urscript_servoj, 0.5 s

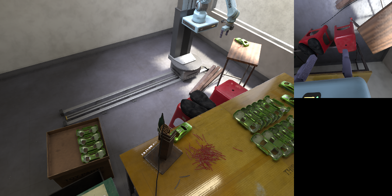R joints 17 35 6 99 -19 54 -29, 569 -118 950, 0 0 -100, -10 100 0, 72. Torso joints 514. Base. Camera 1624 -1597 1807, -59 34 -73, 49 87 1
servoj([0.3004, 0.6056, 0.1047, 1.7281, -0.3325, 0.9486, -0.5089])
rq_move(0)
set_torso([0.514])
set_base([0.000, 0.000, 0.0000])

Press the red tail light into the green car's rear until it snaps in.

servoj([0.2670, 0.6359, 0.2940, 1.8392, -0.4833, 0.8210, -0.9296])
